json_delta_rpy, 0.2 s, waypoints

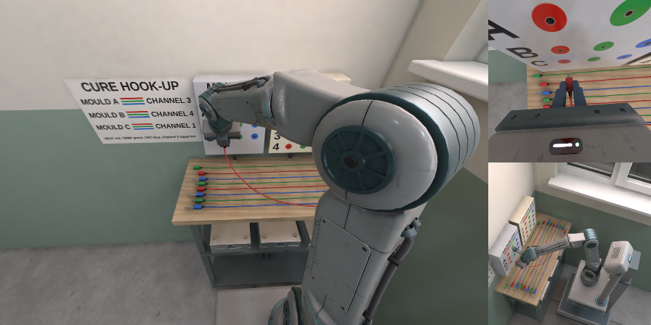R 541 186 171, 49 0 -87, 0 -100 0, 13. Base. Camera 8 146 539, 76 -4 -65, -6 -100 0

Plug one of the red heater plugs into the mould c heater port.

{"arm": {"position": {"x": 20.5, "y": 8.9, "z": 0.0}, "grip": 0.00}}
